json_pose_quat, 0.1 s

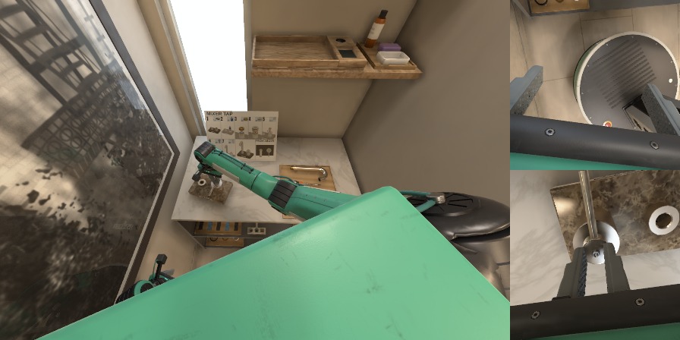R 640 -30 863, 0 -1 -100, 65 76 -1, 19. L 279 200 829, 18 -35 -92, -66 -74 15, 110. Base. Head -23 54. Camera 121 -28 1622, 53 -22 -81, -39 -92 0
{"right": {"position": [0.640, -0.030, 0.863], "rotation": [0.002, 0.346, 0.938, -0.004], "gripper": 0.019}, "left": {"position": [0.279, 0.200, 0.829], "rotation": [0.136, 0.919, -0.337, 0.149], "gripper": 0.110}, "base": [0.000, 0.000, 0.000], "head": [-0.396, 0.950]}

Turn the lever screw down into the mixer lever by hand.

{"right": {"position": [0.639, -0.030, 0.863], "rotation": [0.002, 0.113, 0.994, -0.004]}, "left": {"position": [0.279, 0.200, 0.830], "rotation": [0.135, 0.920, -0.338, 0.149]}, "head": [-0.394, 0.949]}
